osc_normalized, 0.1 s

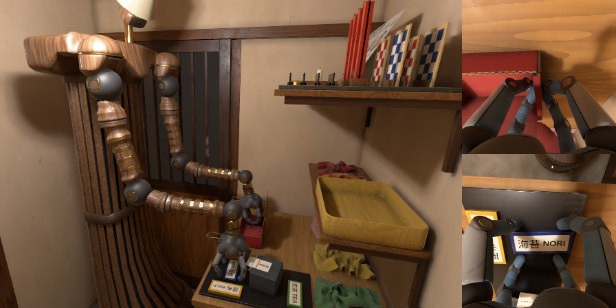R 594 -180 849, 0 0 -100, 66 75 0, 103, tips 0 -62 179, 62 0 179, 0 61 179, -61 0 178. L 628 236 854, 24 1 -97, -69 70 -17, 10, tips 0 16 177, 14 -1 177, 1 -14 177, -15 2 177. Base. Camera 815 -1073 1624, -25 93 -26, 97 26 2

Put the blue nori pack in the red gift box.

[0.000, 0.000, 0.000, 0.000, 0.000, 0.000, -0.05, 0.000, 0.008, 0.000, -0.008, 0.005, -0.001, 0.001, -0.011, -0.001, 0.002, 0.000, 0.006, 0.000, 0.000, 0.000, 0.000, 0.000, 0.000, 1.00, 0.000, 0.000, 0.000, 0.000, 0.000, 0.000, 0.000, 0.000, 0.000, -0.006, 0.000, 0.008, 0.000, 0.000, 0.000]
